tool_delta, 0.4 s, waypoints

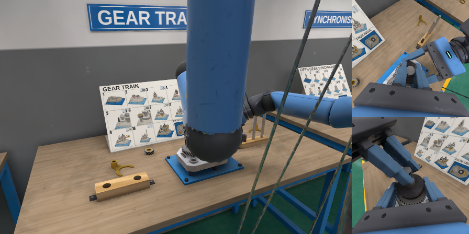R 125 328 789, -89 44 10, 11 -1 99, 67. L 120 286 793, 38 76 52, 81 0 -59, 22. Base. Camera 493, 0 35 94, 100 1 0

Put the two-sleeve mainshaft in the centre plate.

R495499503501502500490 L495502504501499499478 B500500500
